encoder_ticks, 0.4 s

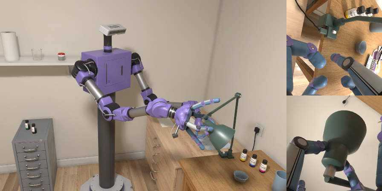R joints 52 -1 66 38 -44 -103, 975 -170 1235, 95 29 -12, -29 96 0, 41, tips 0 -31 178, 133 0 168, 0 30 177, -135 0 166. L joints 26 6 80 23 -75 -130, 799 327 870, 66 6 -75, 63 48 61, 15, tips 0 0 179, 34 0 132, 0 -34 132, -34 0 132. Camera 1350 -1134 1761, -60 71 -37, 75 66 5
2636,2036,2796,2480,1550,876,41,0,-31,178,133,0,168,0,30,177,-135,0,166,2338,2118,2955,2315,1196,573,15,0,0,179,34,0,132,0,-34,132,-34,0,132

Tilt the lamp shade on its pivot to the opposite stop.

2681,2033,2791,2447,1357,1008,26,0,-5,164,129,0,171,0,-3,157,-123,0,173,2338,2119,2956,2316,1195,573,16,0,0,179,34,0,132,0,-34,133,-34,0,132
